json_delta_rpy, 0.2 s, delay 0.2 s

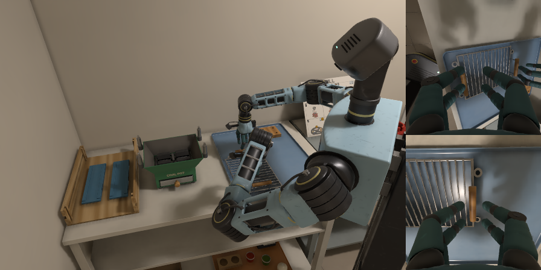R 527 -307 85, 0 0 -100, 70 -71 0, 30, tips 19 -23 131, 19 23 131, -19 23 131, -19 -23 131. L 398 -79 144, 32 -25 -91, 55 -73 40, 30, tips 19 23 131, 19 -23 131, -19 -23 131, -19 23 131. Base. Camera 13 743 897, 49 -68 -54, -83 -55 -6

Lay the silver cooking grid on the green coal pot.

{"right": {"grip": 0.27}, "left": {"position": {"x": -9.4, "y": -9.6, "z": -16.0}, "rotation": {"roll": 0.0, "pitch": 1.1, "yaw": 1.4}}}
